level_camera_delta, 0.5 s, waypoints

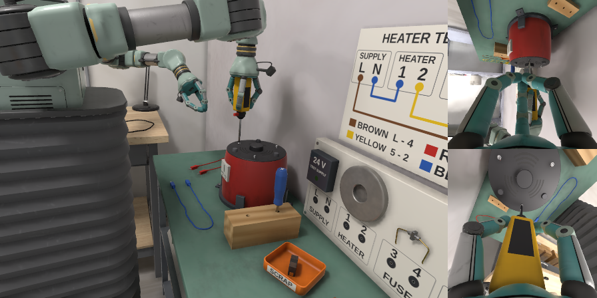R 66 176 875, -1 100 0, -91 -1 -41, 40, tips 0 -30 146, 15 19 144, -30 6 147. L -65 213 978, 52 64 -57, 42 39 82, 0, tips 0 7 146, 6 -5 147, -7 -4 147. Base. Camera 481, 2 35 94, 100 -5 0

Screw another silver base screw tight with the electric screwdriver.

R499495500500500500485t501532484i476471477m532486482 L499500500t500496498i495502497m504502497 B500500500
